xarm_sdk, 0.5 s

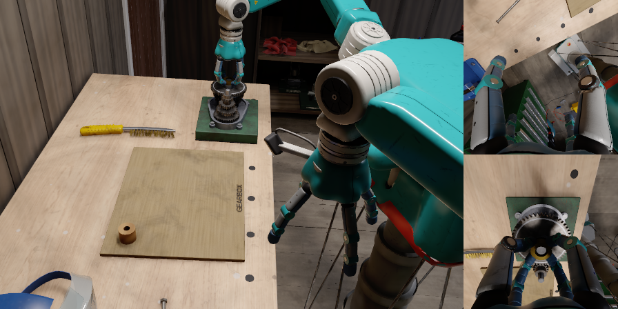R 295 -525 1013, 0 0 -100, -43 90 0, 24, tips 0 -18 122, 19 0 121, 0 19 122, -18 0 122. L 387 230 1183, 0 0 -100, 0 -100 0, 126, tips 0 73 123, 73 0 123, 0 -73 123, -73 0 123. Camera 655 617 1628, -26 -76 -59, -96 28 5
right.set_servo_cartesian([295.4, -524.7, 1012.8, -179.9, 0.2, -154.2])
right.set_gripper_position(163)
right.move_thumb(0.0, -18.2, 122.4)
right.move_index(19.3, 0.0, 121.5)
right.move_middle(0.0, 19.3, 121.9)
right.move_ring(-18.4, 0.0, 121.8)
left.set_servo_cartesian([387.1, 230.3, 1182.7, 179.9, 0.0, 0.0])
left.set_gripper_position(850)
left.move_thumb(0.0, 72.7, 123.1)
left.move_index(72.8, 0.0, 123.1)
left.move_middle(0.0, -72.8, 123.1)
left.move_ring(-72.8, 0.0, 123.1)

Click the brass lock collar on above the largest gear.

right.set_servo_cartesian([296.5, -525.5, 1011.3, -180.0, 0.1, -154.2])
right.set_gripper_position(63)
right.move_thumb(0.0, 8.9, 104.4)
right.move_index(-16.9, 0.0, 95.4)
right.move_middle(0.0, -18.5, 93.1)
right.move_ring(18.3, 1.0, 94.1)
left.set_servo_cartesian([388.7, 229.0, 1182.5, 180.0, 0.1, 0.1])
